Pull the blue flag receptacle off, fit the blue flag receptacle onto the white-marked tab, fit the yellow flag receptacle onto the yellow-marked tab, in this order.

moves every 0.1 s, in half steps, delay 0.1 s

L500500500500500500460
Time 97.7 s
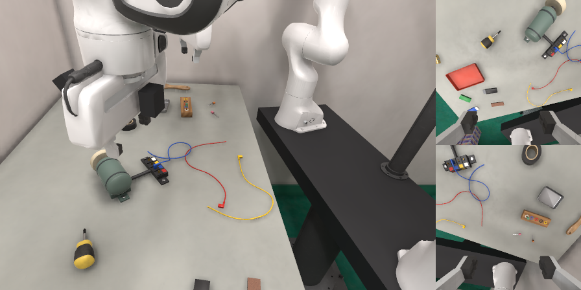C537 R486572447499600496456503590080e591484495 L472568333500600500526500597080e590497312

L500502502500494500460
L500506506500484500460
L499512514502470502500
L498520520504454504500
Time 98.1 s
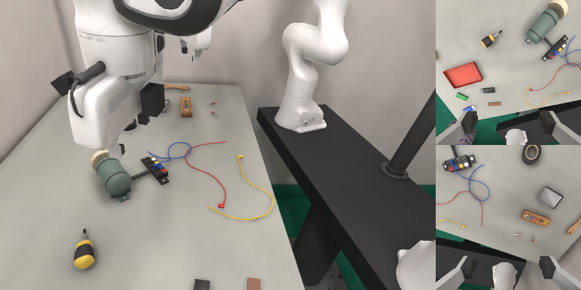C537 R486572447499600496456503590080e591484495 L472568334500600500517500599079e589497312

L500522526504444504460
L500524528504438504468
L498524528504438504500
L498526526504438502500
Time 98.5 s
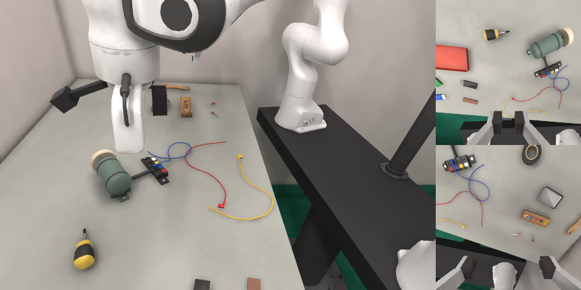C537 R486572447499600496456503590080e591484495 L472573339496600502473497596016e589497314

L498526528506436502500
L498524528506436504500
L500524528506438502500
L500526528506438502500
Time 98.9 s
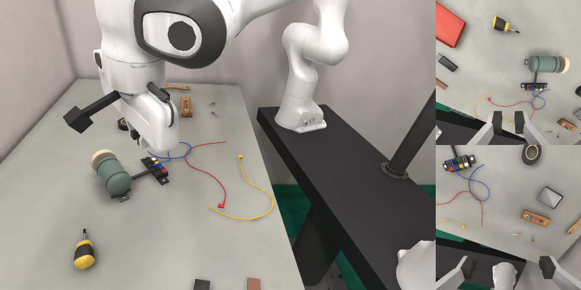C537 R486572447499600496456503590080e591484495 L472579345493600503431492572016e589498316

L498526526508438503500
L500524528508438503500
L498524526508438503500
L498526530510438503500
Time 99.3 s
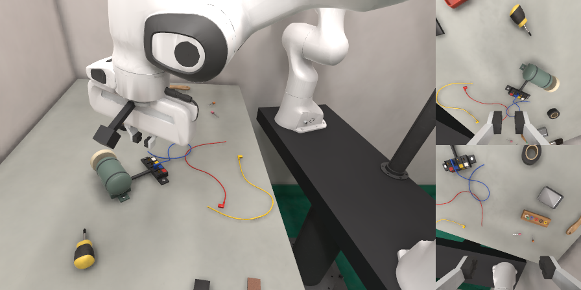C537 R486572447499600496456503590080e591484495 L471584351489599505405488530016e587498319

L498526528510438501500
L500524528510438501500
L498524528510438501500
L500524528512438501500
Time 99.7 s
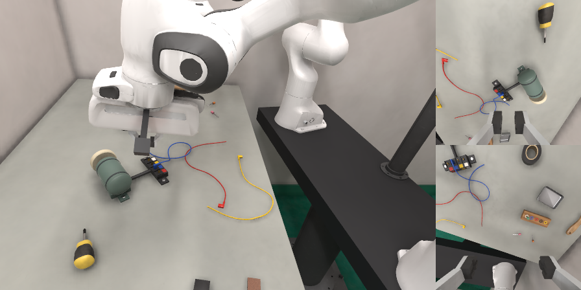C537 R486572447499600496456503590080e591484495 L471590357486599506403487482016e586500322

L498526526512438501500
L500526528512438501500
L498526528512438499500
L498526528514438499500
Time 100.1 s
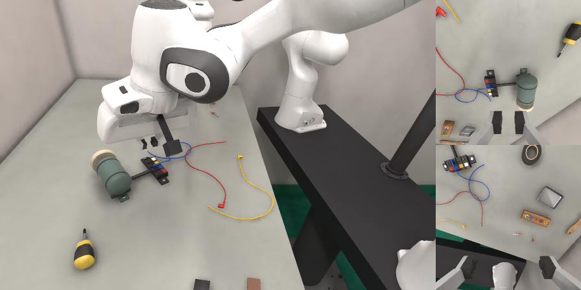C537 R486572447499600496456503590080e591484495 L471596363482598508423491437016e584501325

L498524526514438501500
L500524528514438499500
L500524528516440499500
L498526528516440499500
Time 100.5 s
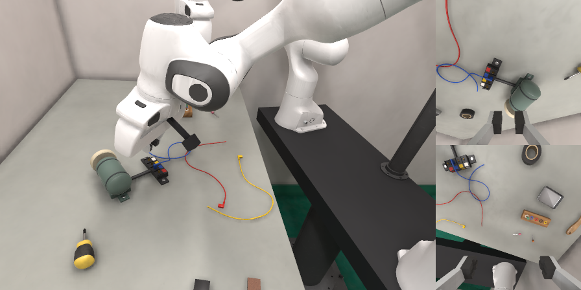C537 R486572447499600496456503590080e591484495 L470601369479597509461500408016e583503329

L500526528516440499500
L498526528516438497500
L498524526516438497500
L498524528518440497500
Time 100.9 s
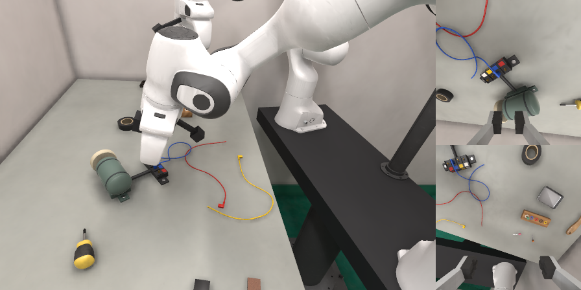C537 R486572447499600496456503590080e591484495 L470606375476596511508513401016e581506334

L500524528518442499500
L498522526516444499500
L500520522514456499500
L499512516510470499500
